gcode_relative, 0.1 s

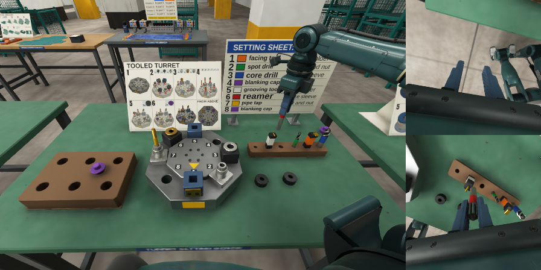R 462 -464 202, 0 0 -100, 40 -92 0, 16. L 353 367 215, 0 1 -100, -35 -94 0, 36. Base. Head -22 40. Camera 108 -32 506, 71 -28 -64, -37 -93 0

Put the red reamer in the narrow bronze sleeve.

T1 G91 G1 X9.5 Y26.7 Z2.2 A0.0 B0.0 C0.0 S0.3
